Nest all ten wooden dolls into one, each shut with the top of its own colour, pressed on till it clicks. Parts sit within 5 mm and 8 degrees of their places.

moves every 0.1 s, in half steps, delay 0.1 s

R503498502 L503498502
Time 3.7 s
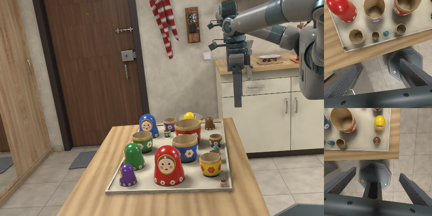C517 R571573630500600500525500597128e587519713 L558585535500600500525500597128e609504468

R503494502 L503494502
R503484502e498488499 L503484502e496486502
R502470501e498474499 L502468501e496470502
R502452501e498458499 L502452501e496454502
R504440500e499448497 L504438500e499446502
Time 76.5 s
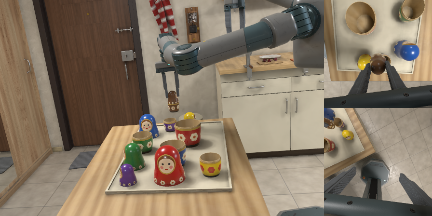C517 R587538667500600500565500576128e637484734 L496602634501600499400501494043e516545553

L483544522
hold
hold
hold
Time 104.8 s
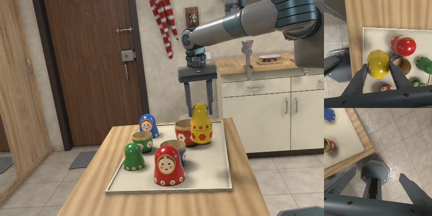C517 R587538667500600500565500576128e638484734 L518587526500600500400500494061e577507467

L412474591e381554559
L408490598
L407498599
L407502599
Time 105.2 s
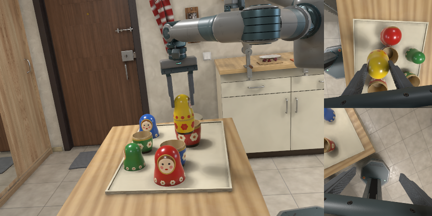C517 R587538667500600500565500576128e638484734 L502585542501600500400501494061e558516477

L407504599
L407506599
L407506599
L405504598
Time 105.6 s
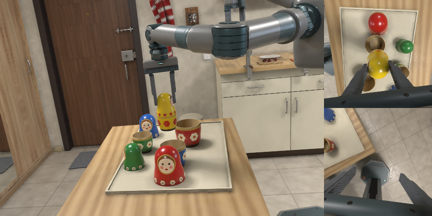C517 R587538667500600500565500576128e638484734 L486586558501600500400501494061e540526493

L405504598e418542616
L406506597e424534620
L410514594e431524622
L418526585e442524615
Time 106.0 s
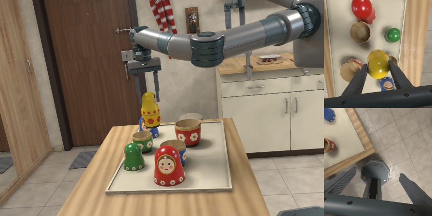C517 R587538667500600500565500576128e638484734 L470588574501600500400501494061e527532512

L438540567e460528591
L458546542e476528563
L480538520e487516535
Le494508517
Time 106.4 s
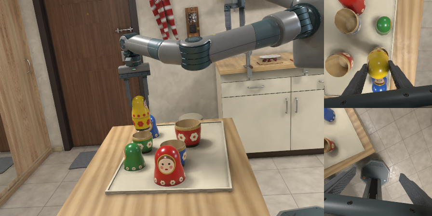C517 R587538667500600500565500576128e638484734 L461595584501600500400501494061e522536524

hold
hold
hold
hold
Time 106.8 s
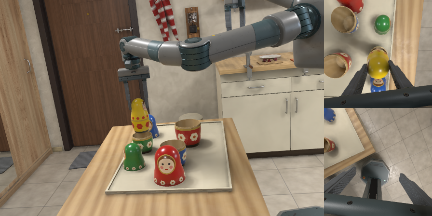C517 R587538667500600500565500576128e638484734 L461596584500600500400500494061e522536524

L501522503
L500546504
L500572504
L501582503
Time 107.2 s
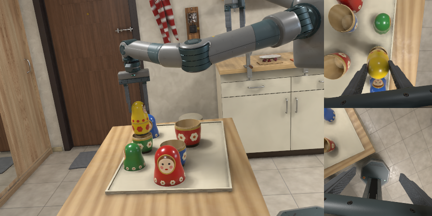C517 R587538667500600500565500576128e638484734 L460603584500600500400500494061e522538525

L502584501
L503578499
L504560498
L506540499
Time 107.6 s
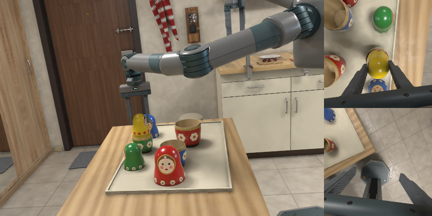C517 R587538667500600500565500576128e638484734 L460616584500600500400500494061e522543526

hold
L503504502
hold
hold
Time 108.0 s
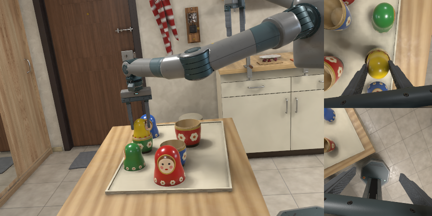C517 R587538667500600500565500576128e638484734 L460619584500600500400500494061e523544526

hold
L503498499500500500526
hold
hold
hold
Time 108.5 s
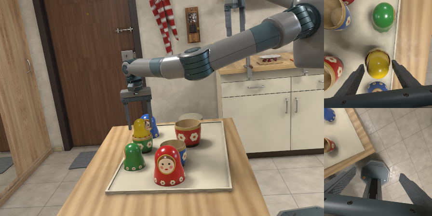C517 R587538667500600500565500576128e638484734 L460619584500600500400500494087e523544526

L504482500
L504456500
L503424499
L502396497
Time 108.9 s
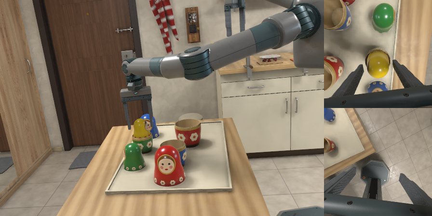C517 R587538667500600500565500576128e638484734 L460616585500600500400500494087e522542526

L501394484
L496406469
L493440445
L487476420
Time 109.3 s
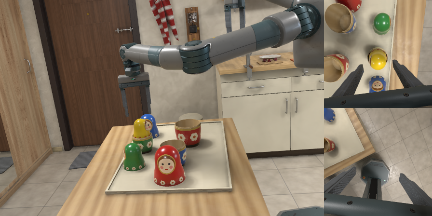C517 R587538667500600500565500576128e638484734 L460600582500600500400500494087e523537523

L481508400
L479532389
L479548386
L481560390
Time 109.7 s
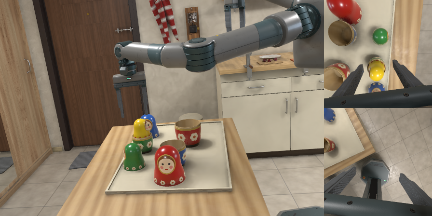C517 R587538667500600500565500576128e638484734 L456601565500600500400500494087e526536515

L483566408
L490568431
L494556461
L500532481
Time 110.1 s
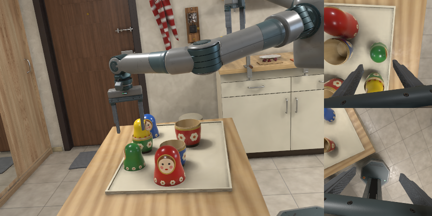C517 R587538667500600500565500576128e638484734 L453613551501600500400501494087e529538511

hold
hold
hold
hold
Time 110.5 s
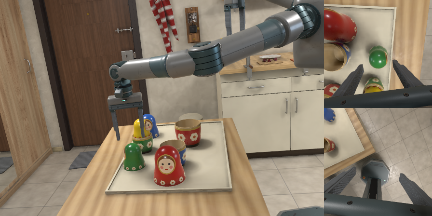C517 R587538667500600500565500576128e638484734 L453616549500600500400500494087e529539511

L502520497
L500544496
L500568496
L501574498
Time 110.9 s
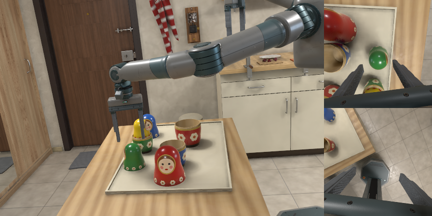C517 R587538667500600500565500576128e638484734 L453620549500600500400500494087e529541512

L503574499
L504562500
L504540500
L504518500
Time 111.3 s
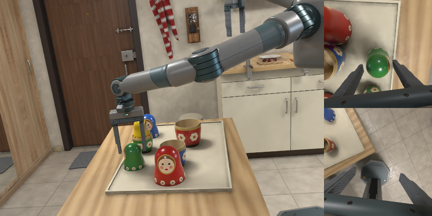C517 R587538667500600500565500576128e638484734 L453632549501600500400501494087e528545514

hold
L503498499
hold
hold
L502496501500500500460
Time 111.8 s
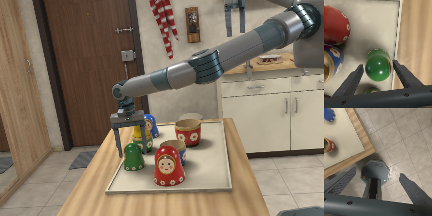C517 R587538667500600500565500576128e638484734 L453634548500600500400500494087e528546514

L503496499500500500460
L504496500500500500460
L504496500500500500490
L504482505500500500490
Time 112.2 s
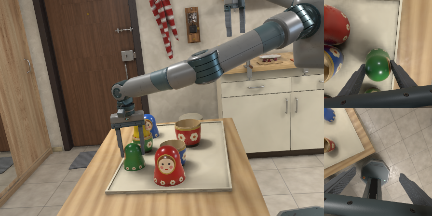C517 R587538667500600500565500576128e638484734 L453634548501600500400501494071e528546514

L506454513500500500490
L508420524
L512392534
L513374542
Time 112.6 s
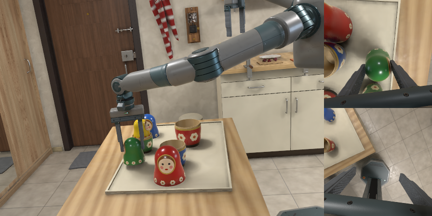C517 R587538667500600500565500576128e638484734 L453624552500600500400500494071e528542513

L514366548500500500500
L516366553
L516370560
L520380572e476468537
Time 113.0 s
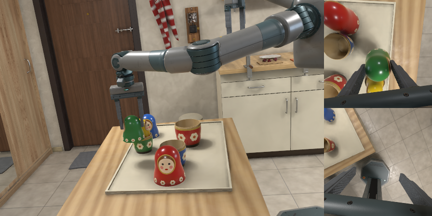C517 R587538667500600500565500576128e638484734 L455602560500600500400500494071e527536513

L522394588
L525418597
L526448600
L523484586
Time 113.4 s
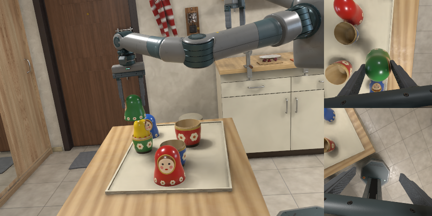C517 R587538667500600500565500576128e638484734 L458588575500600500400500494071e523532520

L518520564
L511532538
L508526517
hold
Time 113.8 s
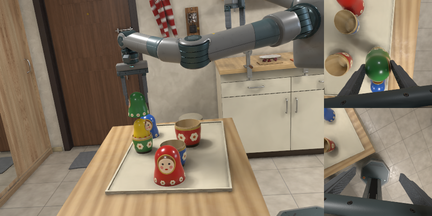C517 R587538667500600500565500576128e638484734 L460592584500600500400500494071e521535525

hold
hold
hold
L502522504
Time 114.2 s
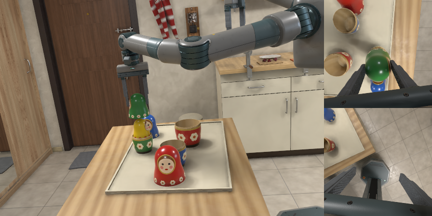C517 R587538667500600500565500576128e638484734 L460592584500600500400500494071e521535525

L501546506
L502572504
L503582502
L504586500
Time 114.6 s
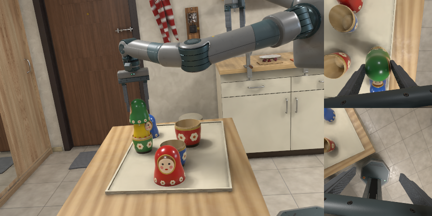C517 R587538667500600500565500576128e638484734 L460602584501600500400501494071e522538525

L504584500
L504570500
L503552499
L503540499
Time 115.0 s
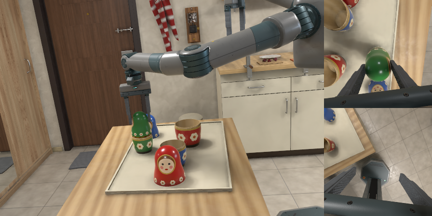C517 R587538667500600500565500576128e638484734 L460615584501600500400501494071e522543526

L503532499
L504524500
L503524499
hold
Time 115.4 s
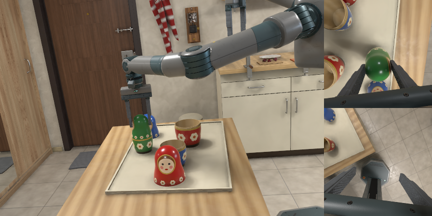C517 R588537667500600500565500576128e637484734 L460616584500600500400500494071e522544526

hold
hold
hold
L506498494
L512474489
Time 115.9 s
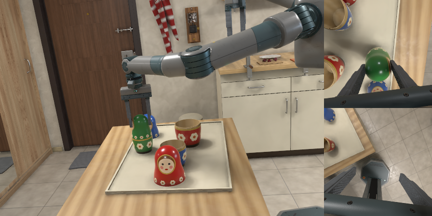C517 R588538667500600500565500576128e637484734 L460616584500600500400500494071e522544526

L516450482
L524428475
L538412460
L553408444
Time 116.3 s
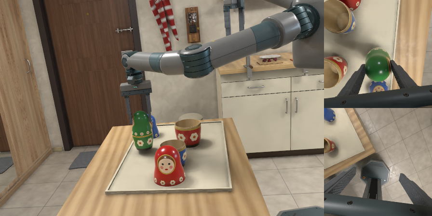C517 R587538667500600500565500576128e638484734 L463608581500600500400500494071e524540520

L562410426
L569416416
L571422408
L575428406
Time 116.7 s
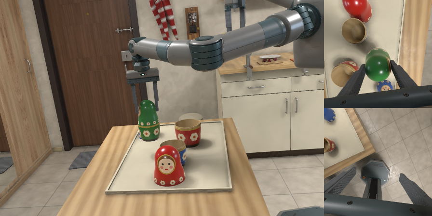C517 R587538667500600500565500576128e638484734 L473594568500600500400500494071e532532505

L579434404
L580442402
L577458407
L568480418
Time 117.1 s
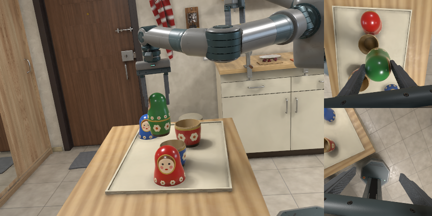C517 R587538667500600500565500576128e638484734 L486585552500600500400500494071e544524489

L552510438
L536532459
L521532478
hold
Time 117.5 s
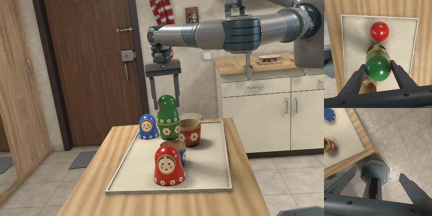C517 R587538667500600500565500576128e638484734 L493589543500600500400500494071e552519482

hold
hold
hold
hold
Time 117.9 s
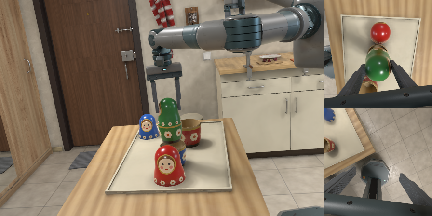C517 R587538667500600500565500576128e638484734 L493589543500600500400500494071e552519481

hold
L503516499
L504538498
L504562498
L504572498
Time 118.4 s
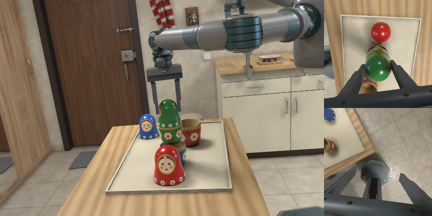C517 R587538667500600500565500576128e638484734 L493593542500600500400500494071e552519481

L503576499
L503576499
L503568499
L503560499
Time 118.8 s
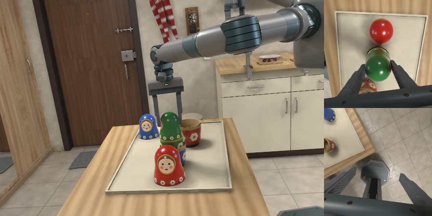C517 R587538667500600500565500576128e638484734 L493607542501600500400501494071e550521483

L503544499
L504528500
L504512500
hold
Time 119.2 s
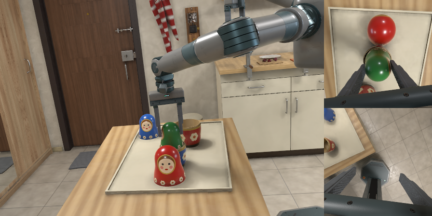C517 R587538667500600500565500576128e638484734 L493615542500600500400500494071e549522483

hold
hold
L503498499500500500525
hold
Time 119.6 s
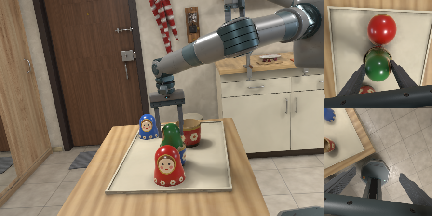C517 R587538667500600500565500576128e638484734 L493615542500600500400500494086e549522483

hold
hold
L503482502
L502452501
L502416504
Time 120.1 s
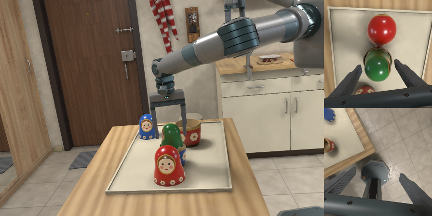C517 R587538667500600500565500576128e638484734 L493614542501600500400500494096e550521483

L502388504
L499382516
L491396532
L484430561500500500500
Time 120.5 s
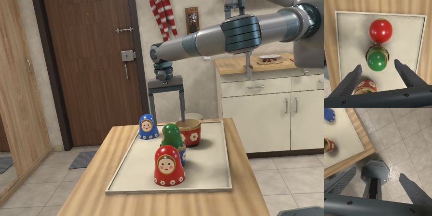C517 R587538667500600500565500576128e638484734 L492597544500600500400500494096e550520483

L473466590
L465494616e421552582
L461510630e415556598
L459518633e415548609
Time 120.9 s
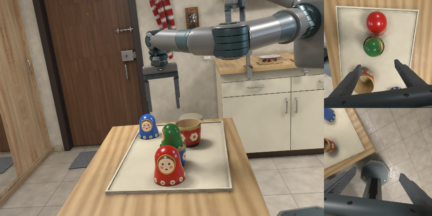C517 R587538667500600500565500576128e638484734 L487592558500600500400500494096e539527494

L461522634e422546614
L461522634e427544620
L461522634
L461524634
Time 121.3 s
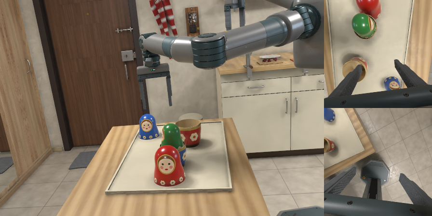C517 R587538667500600500565500576128e638484734 L480595581501600500400501494096e527535513

L459524633
L459524633
L461524634
L463528631
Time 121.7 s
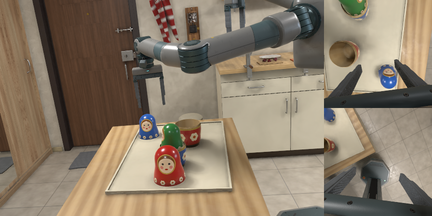C517 R587538667500600500565500576128e638484734 L473600603501600500400501494096e519540535

L463534626
L469544606
L478556579
L487550546
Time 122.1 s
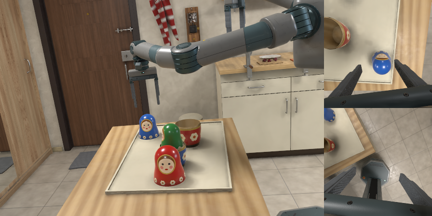C517 R587538667500600500565500576128e638484734 L467606623501600500400501494096e516544555

L494534520
hold
hold
hold
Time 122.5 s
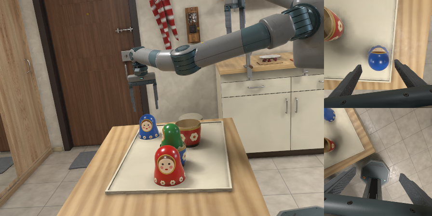C517 R587538667500600500565500576128e638484734 L465612627501600500400501494096e516546558

hold
L502522504
L501548506
L501574506
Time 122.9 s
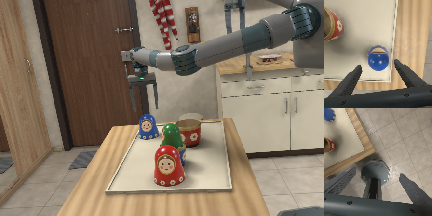C517 R587538667500600500565500576128e638484734 L465614627500600500400500494096e516547559

L501582503
L502580501
L504570500
L506546499
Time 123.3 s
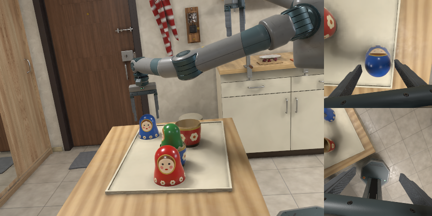C517 R587538667500600500565500576128e638484734 L465628628501600500400501494096e518553561

hold
L503504499
hold
hold
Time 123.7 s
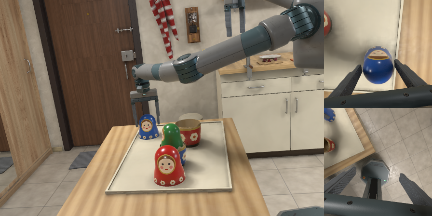C517 R587538667500600500565500576128e638484734 L465632628500600500400500494096e518554562

L502496501500500500460
L504496500500500500460
L504496500500500500460
L504496500500500500490
L504492498500500500490
